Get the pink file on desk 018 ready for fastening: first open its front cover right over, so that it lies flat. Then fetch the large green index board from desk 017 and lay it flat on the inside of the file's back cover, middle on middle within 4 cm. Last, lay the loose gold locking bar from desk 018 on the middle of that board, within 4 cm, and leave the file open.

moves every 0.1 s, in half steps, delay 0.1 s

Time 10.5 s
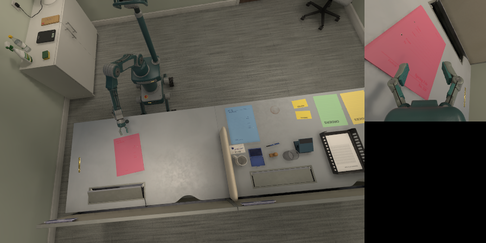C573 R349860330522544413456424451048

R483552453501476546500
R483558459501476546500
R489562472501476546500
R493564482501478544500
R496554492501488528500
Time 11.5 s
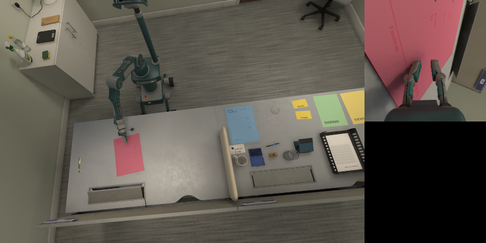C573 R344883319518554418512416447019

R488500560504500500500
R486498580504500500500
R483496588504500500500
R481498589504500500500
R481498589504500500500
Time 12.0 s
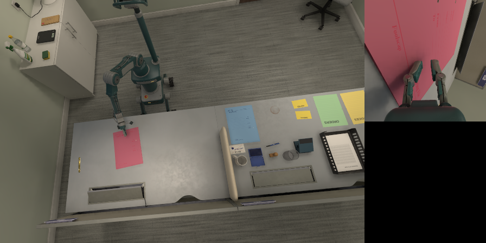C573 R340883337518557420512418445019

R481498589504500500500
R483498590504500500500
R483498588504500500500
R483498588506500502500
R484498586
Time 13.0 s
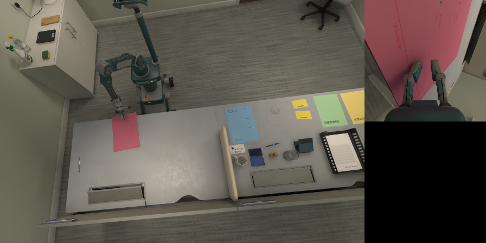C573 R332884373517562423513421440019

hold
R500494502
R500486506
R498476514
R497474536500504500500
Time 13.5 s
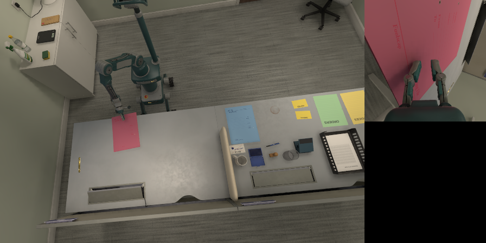C573 R332882374517562423513421440019

R496478562500506500500
R494490574500506500500
R490504572
R491520552
R495528528
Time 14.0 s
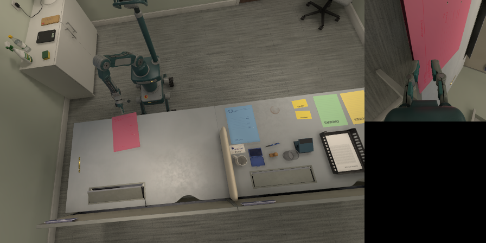C573 R330880390514562423511421439020

R500522502
R504512486
R505504480
R505498480
R505496482
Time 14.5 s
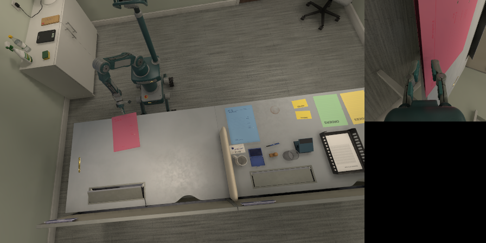C573 R330885388514562423511421439020

R502496486
R502496492
hold
hold
hold
R500498506
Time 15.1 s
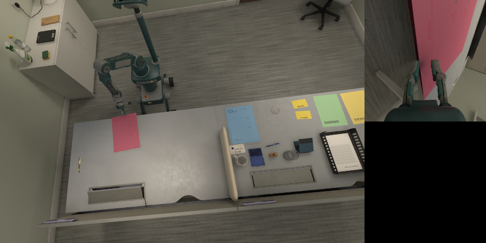C573 R331885385514562423511421439020

R498498510
hold
R502498502
R502498496
R502498492
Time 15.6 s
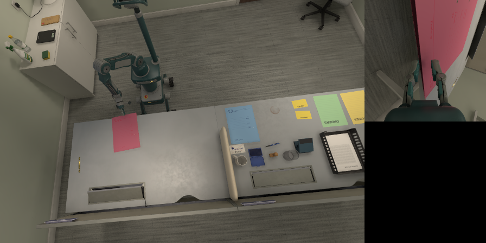C573 R331885386514562423511421439020

R502496494
hold
hold
hold
R500496498
R500494496
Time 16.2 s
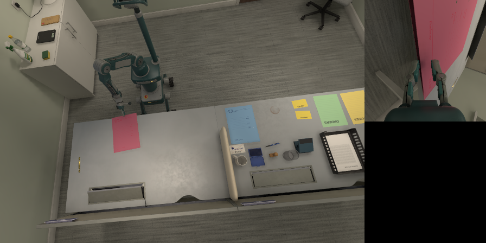C573 R331885385514562423511421439020

R502492494498500500500
R502490494
R502490494496496498500
R502490494494492494500
R502490494490488494500
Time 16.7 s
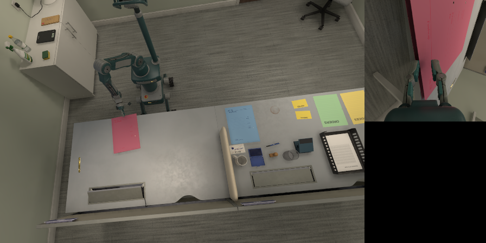C573 R331884382518559421511420442020

R502488492488486496500
R502488492484484496500
R502486492482480495500
R502486490480476497500
R504486488480474497500
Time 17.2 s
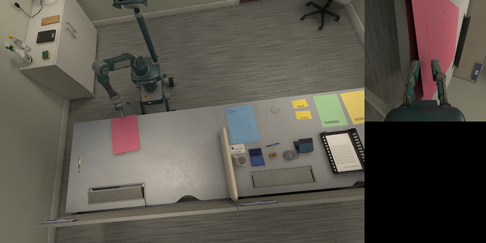C573 R332881380531548418516413454020

R502486490478470495500
R502486490478466495500
R504486488478466497500
R504486488478466499500
R506488488478468501500
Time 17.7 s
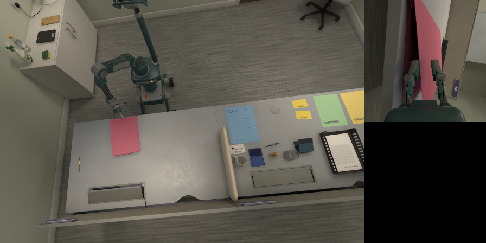C573 R333878376559530425524405481020

R506486486480472503500
R506488486486478504500
R507490482492486504500
R513490466496494504500
R517490448498498506500
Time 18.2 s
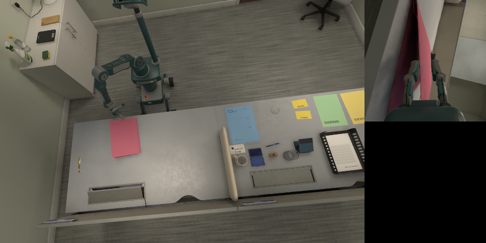C573 R334876372570524433529404496020

R522492435498500506500
R524492423498500504500
R526494417500500504500
R526494419500502504500
R524494419498502504500
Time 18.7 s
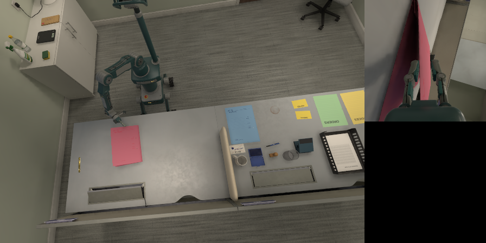C573 R341875351570526434533406497020

R524494421
R518494440500500502500
R511496464
R504496484
hold
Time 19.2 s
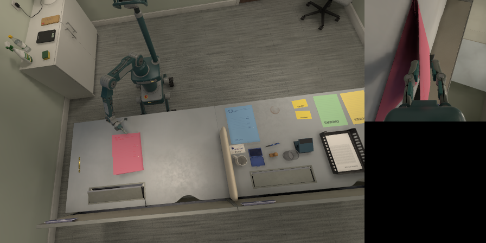C573 R346875335570527434535406498020

hold
hold
hold
R506482502496502516500
R514468502491504532500
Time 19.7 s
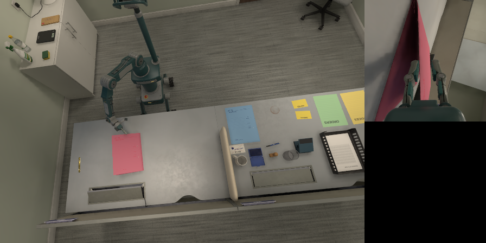C573 R346875335569528433536407498020

R524454503487506546500
R532448503482506554500
R538446505480504557500
R542450505478504559500
R548450503474506559500
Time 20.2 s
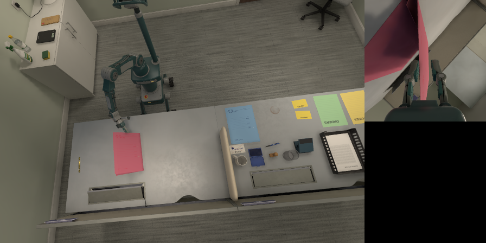C573 R354863336548544424574433508020

R550452503472506557500
R556458506472504557500
R560464506470500555500
R560472506470496555500
R556482506470492555500
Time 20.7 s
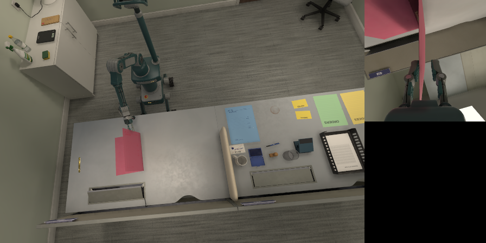C573 R369852337523540411597482517020

R558488506472488555500
R560494506474486553500
R562504508478484553500
R564514510486482556500
R564524510490480556500
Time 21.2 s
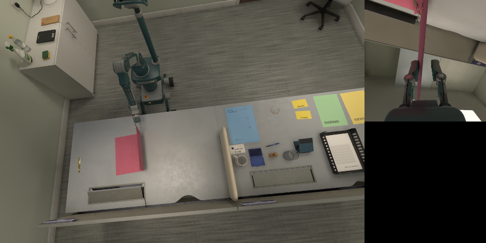C573 R385852339517529406589536527020

R562530510492480556500
R558538510496480556500
R556544510500480558500
R550550507504480556500
R544556505508480556500
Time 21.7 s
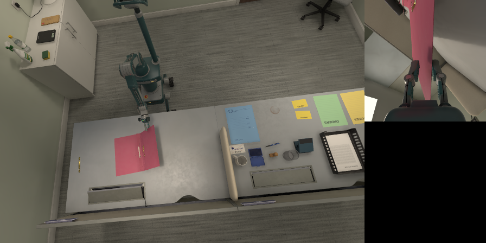C573 R401862341518535408552576539020

R534556505510482552500
R528554505511484548500
R518546507511484540500
R510538508513484532500
R504530512515486522500
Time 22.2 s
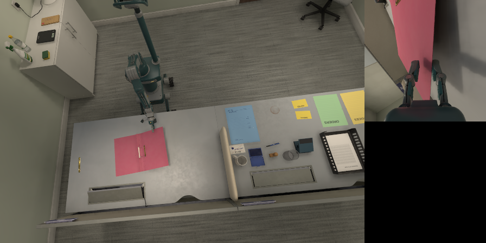C573 R409878342513550415508585552020

R502522514516488516500
R500510510510492508500
R498500506
hold
hold
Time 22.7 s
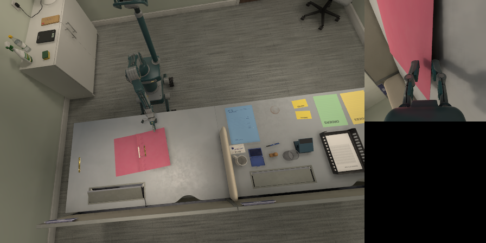C573 R410882344514559420495581559020

hold
hold
R498496500
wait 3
R496498510504496500500
R493500520506494500500
R493500528504496500500
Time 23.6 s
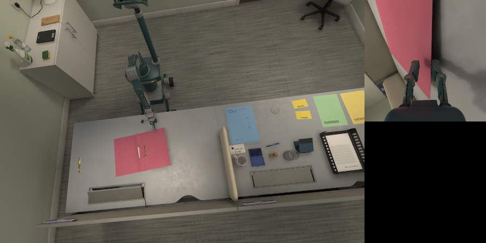C573 R410882345515560422494580560020

R495498532502498500500
R493490538502500496500
R489482546504500492500
R476462561512506496500
R464446577520514503500
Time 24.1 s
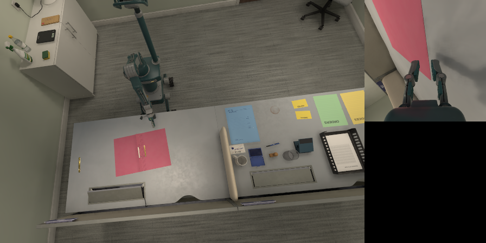C573 R407880355517563424496577563020

R449448587526516505500
R439466590528516507500
R429484590528518507500
R423498586528518507500
R419508586528516507500
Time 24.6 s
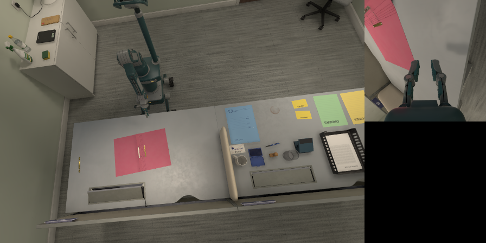C573 R392871378503579439504561579020

R424514580526516507500
R451510549516510504500
hold
R496498504
hold
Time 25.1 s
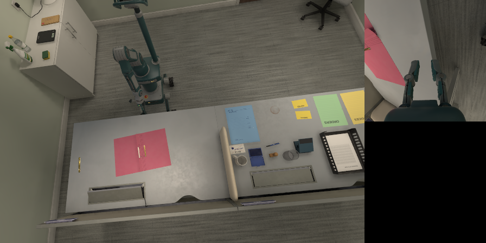C573 R379874391495587451509549587020

hold
B500502500
B500505500
B500509500
B499512500
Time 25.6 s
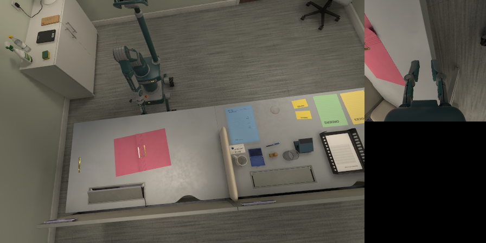C573 R380874391495587452509549587020

B499516500
B499519500
B499523500
B498526499
B498529499
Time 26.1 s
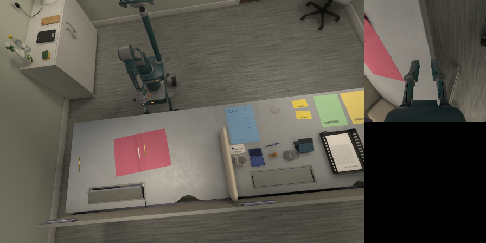C573 R390874393495587452509549587020

B498532500
B498535500
B498539499
B498542499
B497545500
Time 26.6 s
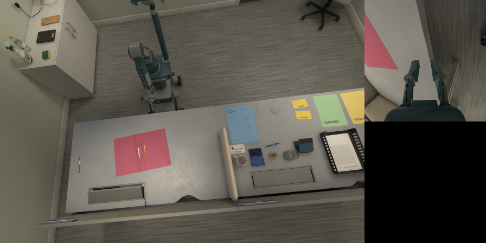C573 R411874396495587452509549587020

B497548500
B497550499
B497553499
B497555500
B497558500
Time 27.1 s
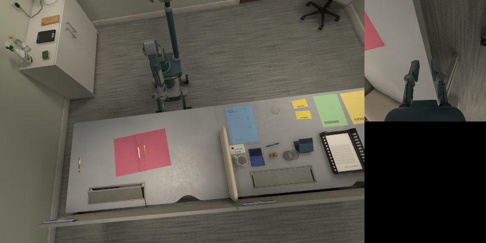C573 R435874400495587452509549587020

B497560499
B496562499
B496564499
B496566499
B496568499
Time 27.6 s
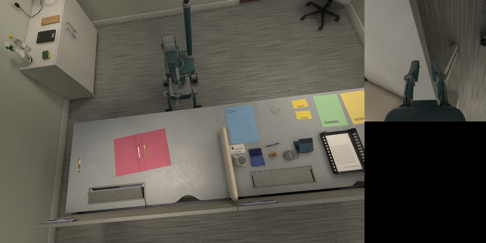C573 R468874406495587452509549587020

B496569499
B496571499
B496572499
B496573500
B496574500
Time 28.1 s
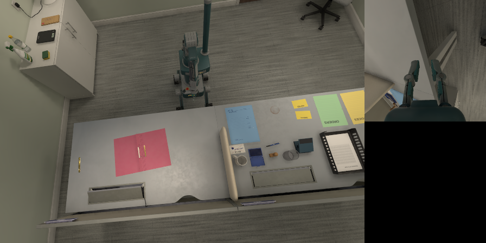C573 R506874411495587452510549587020

B496575499
B496576499
B495576499
B495576499
B496576499
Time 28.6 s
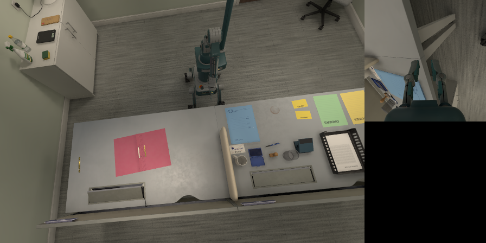C573 R546874418494587452510549587020

B496577499
B496577499
B495577499
B495576499
B496575499
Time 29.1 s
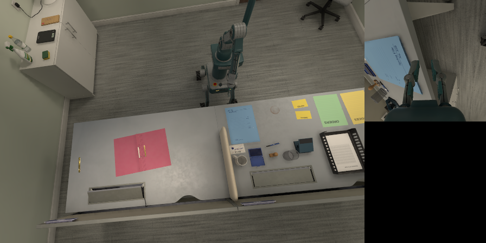C573 R587874424494587452510549587020

B496574499
B496574499
B496573499
B496571500
B496569500
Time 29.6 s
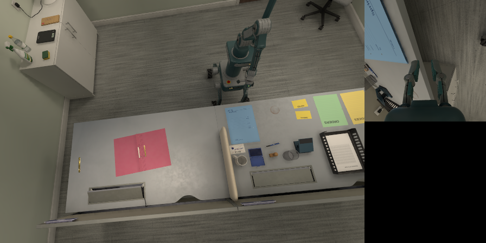C573 R626874429494587452511549587020

B496567499
B496566499
B496564499
B496563499
B497560499
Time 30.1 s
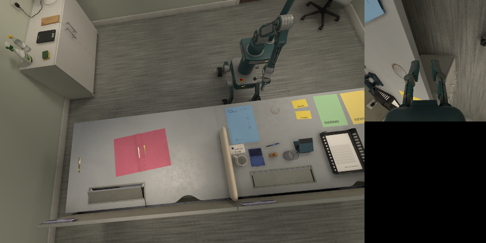C573 R662874435494587452511549587020

B497558499
B497555500
B497553500
B497550499
B497548499
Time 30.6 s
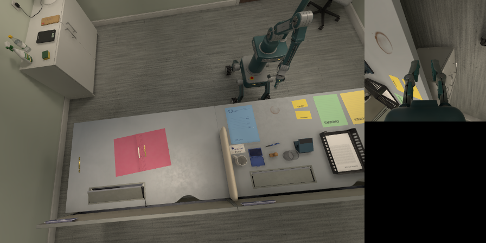C573 R692874439494587452511549587020

B497545500
B498542500
B498539499
B498536499
B498532500
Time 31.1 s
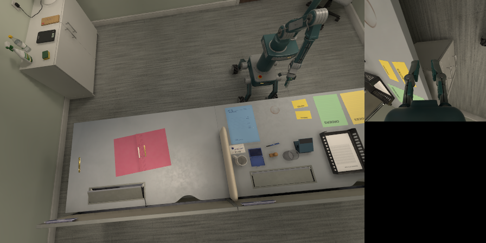C573 R715874442493587452511549587020

B498529500
B498526500
B499523500
B499519500
B499516499
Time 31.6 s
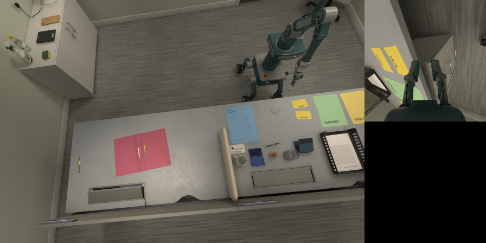C573 R729874444494587452511549587020

B499512499
B500509500
B500505500
hold
hold
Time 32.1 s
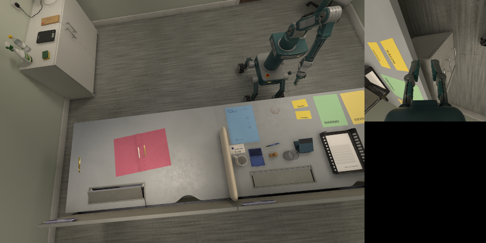C573 R734874445493587452511549587020

hold
hold
hold
R538492478492496500500
R578486454484494500500
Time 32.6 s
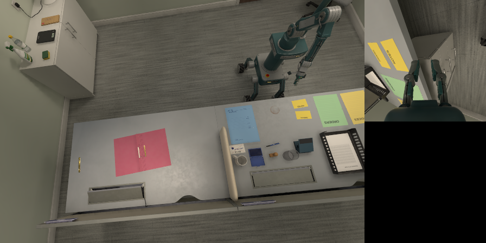C573 R735874444494587451511549586020

R596484444480492500500
R596486446480492500500
R596486446480492500500
R596488444480490500500
R596490444480490500500
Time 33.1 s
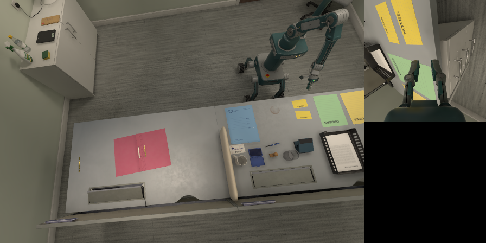C573 R761871429497577436505564577020

R596492444480492500500
R594496446480492500500
R594500446480492500500
R594506446480490500500
R592518446480490500500
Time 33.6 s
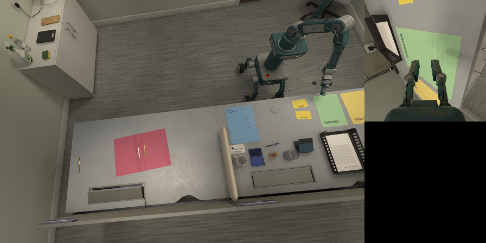C573 R787871414502565424499576565020

R578540454480492500500
R562558464480492500500
R534556482
R510540496494498498500
R498520502498498498500
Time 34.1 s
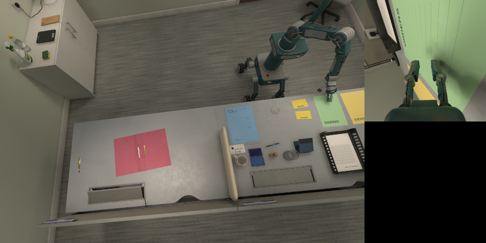C573 R803883405507553416495584553020

R496508504
R496504512
R494502524
R494500540
R494498552
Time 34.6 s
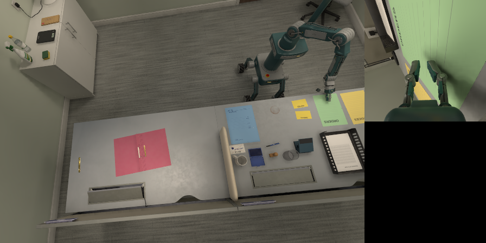C573 R803885410508553415495585553018

R494498560
R492498558
R492498546
R494498530
R496498516
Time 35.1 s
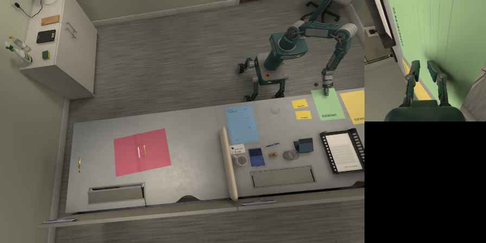C573 R802885422508553415495585553018

hold
hold
hold
R498482506500500500508
R498470514498500500500
R496470540484500498500
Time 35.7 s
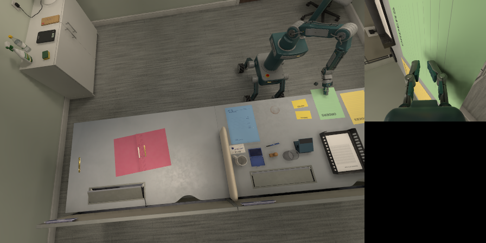C573 R801883424508553415495585553023

R494480570470500498500
R494492586462500498500
R492506584462500496500
R492520568462500496500
R494530546462500496500
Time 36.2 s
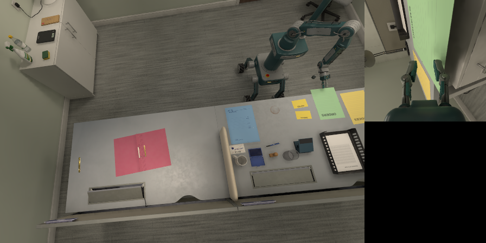C573 R800881440509531405497595531028

R498532520464500498500
R498530496470500498500
R500520476478500498500
R500508464486500498500
R502500460
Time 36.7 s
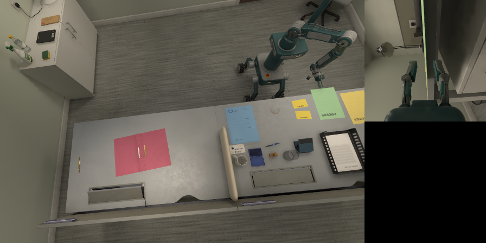C573 R800889442509502400500600502028

R502498466
R500496480
hold
hold
hold
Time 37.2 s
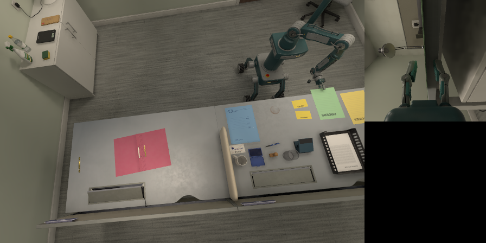C573 R801889436509500400500600500028

R498498502
hold
R498498502
R498498502
hold
hold
R498496502500500500472
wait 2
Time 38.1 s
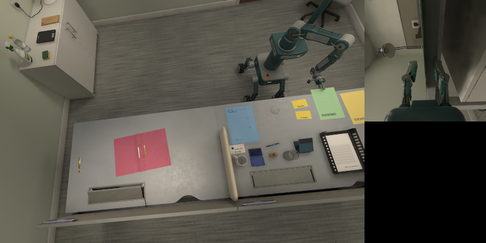C573 R800890436509500400500600500024

hold
R498498502
hold
R498496502
R498484502
R498464502
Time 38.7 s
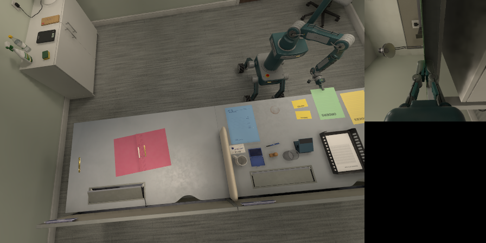C573 R800890436509500400500600500000

R492430500
R484402496502500500500
R472392492504500500500
R460396490504502500500
R448402488
